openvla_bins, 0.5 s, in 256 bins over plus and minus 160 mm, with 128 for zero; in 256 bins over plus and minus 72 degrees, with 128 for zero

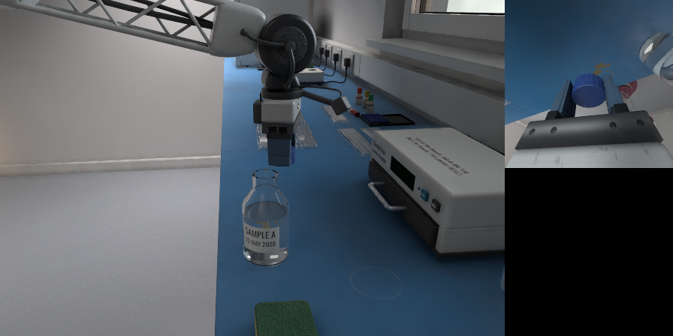R 53 -26 706, 3 93 38, -22 38 -90, 45. Camera 356, -2 -93 -38

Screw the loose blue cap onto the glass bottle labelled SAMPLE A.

108 101 44 128 130 129 96
